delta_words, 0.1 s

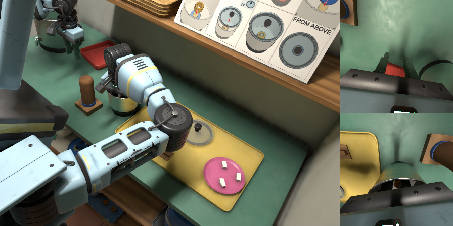R -99 718 735, 1 100 0, -93 1 37, 19. L -306 657 938, 0 100 0, -77 0 64, 40. Base. Camera 1505, 8 71 70, 99 -12 0

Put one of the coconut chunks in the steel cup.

R right 1 up 20 away 2 L right 0 B500500500
